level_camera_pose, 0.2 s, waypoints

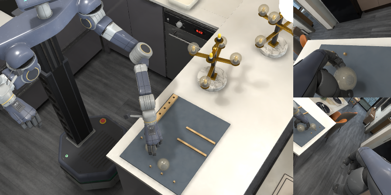R -538 1204 790, 0 100 0, 85 0 -53, 24, tips 15 20 125, 15 74 126, 6 44 75, -10 40 66, -21 40 59. L -97 1567 863, 0 100 0, -15 0 99, 55, tips 15 -11 125, 24 -80 125, 7 -81 126, -10 -40 60, -21 -40 55. Base. Camera 1614, -6 80 59, 100 8 0
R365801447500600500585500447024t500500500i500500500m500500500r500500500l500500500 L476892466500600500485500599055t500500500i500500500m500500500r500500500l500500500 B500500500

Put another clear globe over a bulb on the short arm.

Rt501501500i499500500r500499500 L476892466500600500484500599040t501485499i499508499m500508499r500499497l500499498
